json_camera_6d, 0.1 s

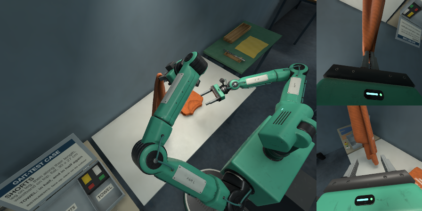R 321 -44 1170, -88 45 17, -29 -78 55, 70. L 20 -133 807, -58 10 81, -54 70 -47, 5. Base. Camera 2240, -4 -56 -82
{"right": {"position": [0.321, -0.044, 1.170], "rotation": [-0.380, -0.435, -0.816, -0.291, -0.781, 0.552], "gripper": 0.070}, "left": {"position": [0.020, -0.133, 0.807], "rotation": [0.618, 0.703, 0.351, -0.535, 0.704, -0.468], "gripper": 0.005}, "base": [0.000, 0.000, 0.000]}

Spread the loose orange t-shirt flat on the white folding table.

{"right": {"position": [0.321, -0.044, 1.170], "rotation": [-0.380, -0.435, -0.816, -0.291, -0.781, 0.552], "gripper": 0.070}, "left": {"position": [0.020, -0.133, 0.806], "rotation": [0.618, 0.703, 0.353, -0.534, 0.704, -0.468], "gripper": 0.000}, "base": [0.000, 0.000, 0.000]}
